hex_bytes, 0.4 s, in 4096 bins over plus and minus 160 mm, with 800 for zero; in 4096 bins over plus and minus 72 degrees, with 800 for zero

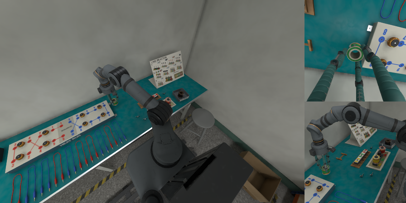R -353 730 580, 0 100 1, -1 1 -100, 54. Camera 829, 0 79 61, 100 0 0

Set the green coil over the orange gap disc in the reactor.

BC07BB5B08027FE893A60
